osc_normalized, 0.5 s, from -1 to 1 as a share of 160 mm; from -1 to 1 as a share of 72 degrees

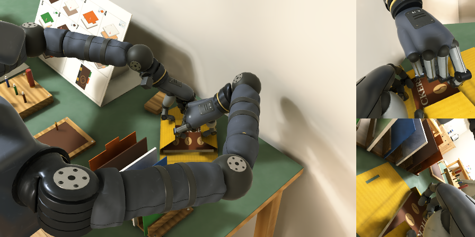R 535 -109 40, 2 25 -97, -83 55 13, 31, tips 16 15 107, 16 78 107, 6 44 74, -10 40 66, -22 39 60. L 559 -45 43, -15 -19 -97, -71 70 -3, 26, tips 17 -18 106, 16 -76 108, 6 -43 74, -10 -40 66, -22 -39 60. Camera -185 -735 1033, 52 50 -69, 68 -73 -1

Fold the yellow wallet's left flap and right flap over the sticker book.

[0.000, 0.000, 0.000, 0.000, 0.000, 0.000, 0.36, 0.000, 0.000, 0.000, 0.000, 0.000, 0.000, 0.000, 0.000, 0.000, 0.000, 0.000, 0.000, 0.000, 0.000, 0.000, 0.060, -0.066, -0.044, -0.082, -0.072, -0.027, 0.45, 0.000, 0.000, 0.000, 0.000, 0.000, 0.000, 0.000, 0.000, 0.000, 0.000, 0.000, 0.000, 0.000, 0.000, 0.000]
